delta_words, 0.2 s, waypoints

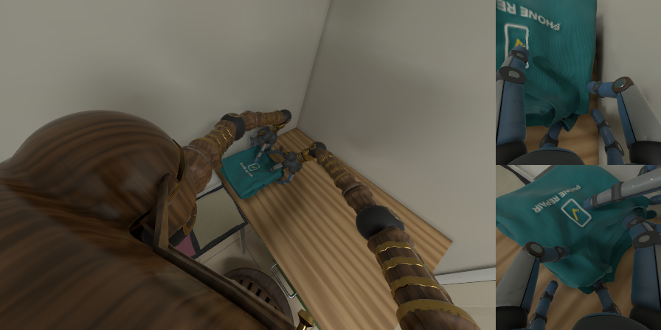R 167 792 622, -61 77 18, 73 45 52, 62, tips 0 -37 179, 115 0 177, 0 44 179, -80 0 179. L 62 791 804, -51 86 -3, -85 -50 15, 53, tips 0 37 179, 122 0 174, 0 -36 183, -53 0 179. Base. Head 40 50. Camera 1648, 0 77 64, 100 0 0

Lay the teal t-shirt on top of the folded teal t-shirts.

R right 0 open 1t500500500i500500500m500500500r500500500 L right 0 open 5t500500500i500500500m500495499r499500500 B500500500
